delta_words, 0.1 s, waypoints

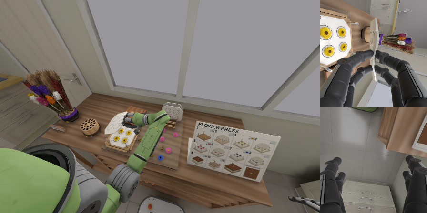R 585 607 -24, 0 100 0, 3 0 100, 126, tips 18 -74 147, 18 74 147, -18 74 147, -18 -74 147. L -219 534 413, -89 39 23, -39 -92 4, 0, tips 18 6 146, 18 -8 146, -18 -8 146, -18 6 146. Base. Camera 760, 0 70 72, 100 0 0

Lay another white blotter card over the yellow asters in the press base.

R right 0 ccw 1m500500500r500500500 L left 4 down 4 near 3 tipnear 2 cw 1 tipleft 1t500488494i500519491m500518491r500482490 B500500500
